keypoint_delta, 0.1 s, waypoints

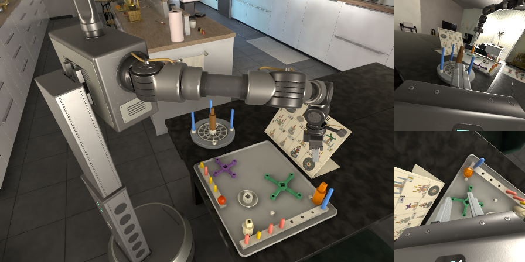R 443 723 693, 19 98 -8, -36 0 -93, 38. L -186 765 1267, 88 0 -47, -47 0 -88, 0. Base. Camera 1753, -3 64 77, 100 5 0

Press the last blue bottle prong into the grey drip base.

R536530412513497485497497492 L500499500498501497502502505 B500500500
